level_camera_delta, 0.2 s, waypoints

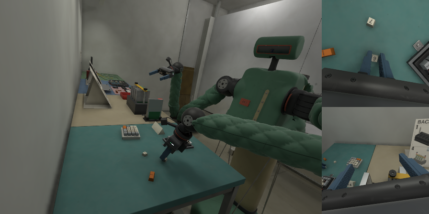R -19 95 1053, -73 35 -59, -66 -12 74, 110. L 72 367 547, -35 91 20, 49 0 87, 18. Base. Camera 391, 4 28 96, 99 -15 0

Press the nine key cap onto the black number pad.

R500500500 L500500500500500500493 B500500500
